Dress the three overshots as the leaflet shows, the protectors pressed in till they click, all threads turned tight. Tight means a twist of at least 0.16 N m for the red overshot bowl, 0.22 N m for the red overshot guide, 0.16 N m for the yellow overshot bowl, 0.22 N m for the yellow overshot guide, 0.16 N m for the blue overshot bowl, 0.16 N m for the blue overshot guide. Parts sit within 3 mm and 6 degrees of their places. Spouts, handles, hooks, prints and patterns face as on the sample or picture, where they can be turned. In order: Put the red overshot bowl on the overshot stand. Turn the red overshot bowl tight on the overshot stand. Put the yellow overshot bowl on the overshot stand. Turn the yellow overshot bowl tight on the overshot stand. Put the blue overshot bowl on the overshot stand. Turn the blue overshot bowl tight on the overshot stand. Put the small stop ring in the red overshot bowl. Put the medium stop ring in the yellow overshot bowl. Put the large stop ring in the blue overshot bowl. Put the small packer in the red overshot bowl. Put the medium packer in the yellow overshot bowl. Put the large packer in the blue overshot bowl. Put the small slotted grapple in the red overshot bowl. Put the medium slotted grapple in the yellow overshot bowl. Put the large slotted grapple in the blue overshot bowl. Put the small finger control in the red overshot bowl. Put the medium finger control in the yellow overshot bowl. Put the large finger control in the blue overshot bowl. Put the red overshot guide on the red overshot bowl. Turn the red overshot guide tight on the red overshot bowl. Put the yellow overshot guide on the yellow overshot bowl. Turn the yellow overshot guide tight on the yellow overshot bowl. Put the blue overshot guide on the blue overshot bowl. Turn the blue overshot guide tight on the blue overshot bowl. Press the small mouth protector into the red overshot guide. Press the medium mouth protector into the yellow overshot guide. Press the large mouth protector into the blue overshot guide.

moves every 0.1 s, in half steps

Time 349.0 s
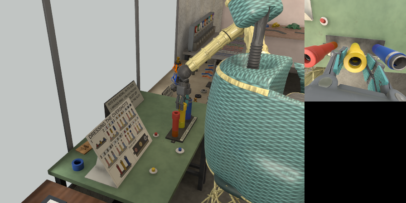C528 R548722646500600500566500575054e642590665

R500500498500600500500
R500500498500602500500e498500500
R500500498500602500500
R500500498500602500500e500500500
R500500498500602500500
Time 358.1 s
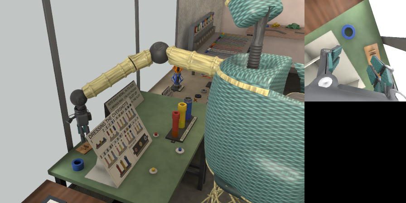C528 R406727562501600499461501592081e508623606

R465584444e463570436
R471578446
R479568453
R486548468
R492530479
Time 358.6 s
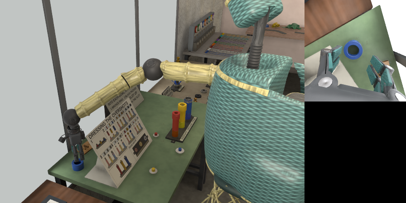C528 R399745548501600499462501592081e501638590

hold
hold
R500498502
hold
R500504498
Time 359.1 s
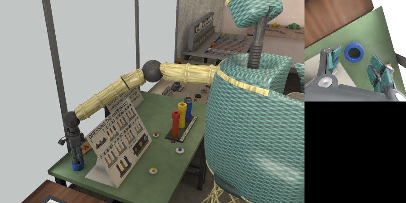C528 R398747547500600500462500592081e500639589

R497514494
R496526491
R497536493e500532488
R499542496e500536490
R500538500e500528490
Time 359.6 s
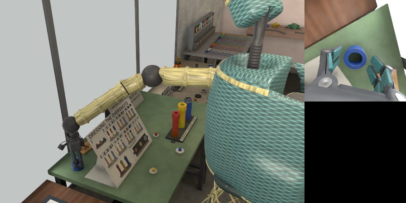C528 R397754546500600500462501592081e500646586

R502526500e499516492
Re500508498
R500502500
hold
R500500500500500500471
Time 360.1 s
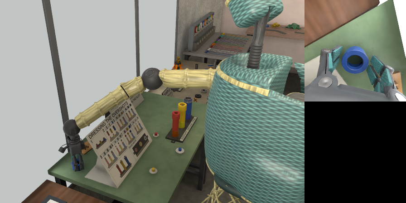C528 R398758546500600500462500592081e500648585

hold
hold
hold
hold
hold
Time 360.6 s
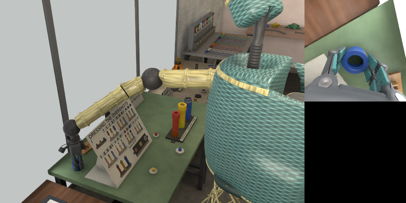C528 R398758546500600500462500592062e500648585

R500482500
R501460504
R505428517500496500500
R514408532500494500500e514430550
R522406551500490500500e525430568
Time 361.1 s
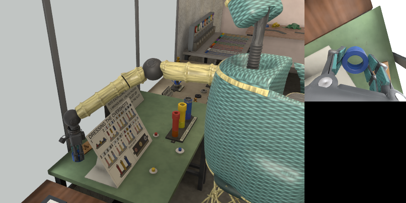C528 R399743550499600500459499591062e501638591

R532414563500486498500e535432575
R537418568500480498500e539434576
R541420567500476498500e542436573
R546420562500470498500e551440576
R548418562500468498500
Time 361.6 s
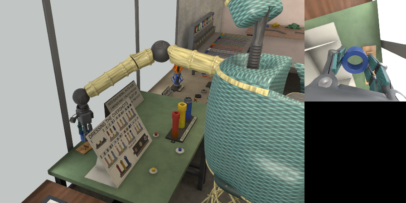C528 R410722568500600500440499580062e512620611

R550420560500466498500
R552420559500466498500e557446564
R556420557500464498500e561454566
R555420555500464498500
R557420554500466500500
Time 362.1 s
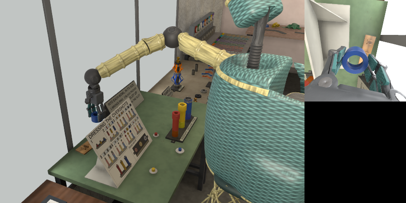C528 R424701583499600500418499557062e527606628

R559420554500466498500e570456556
R563424553500466498500e572464556
R566430557500464498500e575466553
R572442560500464498500e580472554
R577454561500466498500e584482555
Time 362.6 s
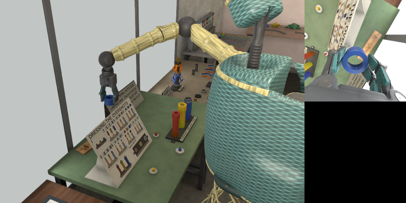C528 R442684598499600500404499528062e548596643

R583468564500466498500e590488556
R588482565500466498500e592496554
R590492564500464498500e593502551
R590498564500464498500e595506549
R591504562500466498500e596510545
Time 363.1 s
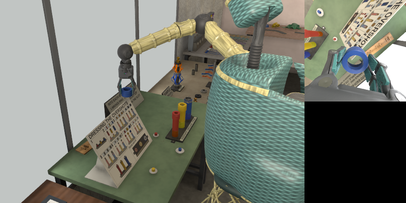C528 R465681616500600500400500496062e572595657

R593510560500466498500e600514542
R590518558500466498500e595520537
R590524556500466498500e594522533
R590528554500466500500e595526529
R590526554500466500500e599528526
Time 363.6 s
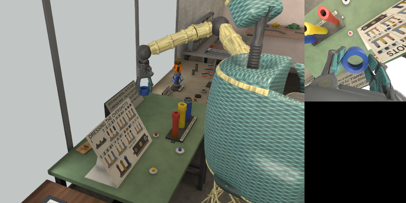C528 R489687631499600500407499464062e599600667

R592524554502466498500e596528521
R591526552502466498500e597528516
R589528550500466500500e600530512
R591528550500466500500e603528507
R591526550500466498500e600532503
